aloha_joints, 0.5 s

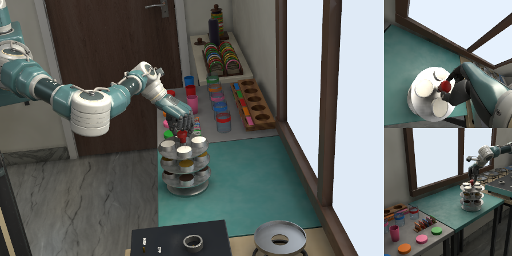R joints 72 62 -84 118 40 -88 96, 517 -258 1002, 1 0 -100, 80 -61 1, 17, tips 15 24 124, 15 68 125, 7 45 63, -10 43 56, -22 41 51. Torso joints 781. Base. Camera 125 -1631 1745, 26 85 -46, 94 -34 -9
[1.256, 1.088, -1.469, 2.066, 0.704, -1.533, 1.677, 0.18, 0.015, 0.024, 0.124, 0.015, 0.068, 0.125, 0.007, 0.045, 0.063, -0.010, 0.043, 0.056, -0.022, 0.041, 0.051, 0.781, 0.000, 0.000, 0.000]

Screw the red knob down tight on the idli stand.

[1.247, 1.021, -1.450, 2.030, 0.720, -1.682, 1.827, 0.20, 0.015, 0.023, 0.124, 0.015, 0.070, 0.125, 0.007, 0.045, 0.063, -0.010, 0.043, 0.056, -0.021, 0.041, 0.051, 0.782, 0.000, 0.000, 0.000]
